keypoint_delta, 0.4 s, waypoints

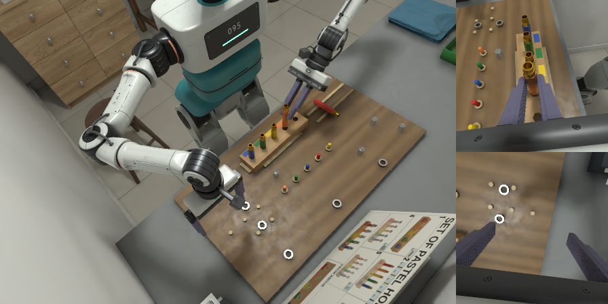R -126 795 302, 0 100 0, -74 0 -67, 128. L 84 837 655, -52 71 -47, -67 0 74, 19. Base. Camera 970, -11 84 53, 99 14 0

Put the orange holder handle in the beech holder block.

R499500500500499500501501500 L500504500513500486487500514 B500500500
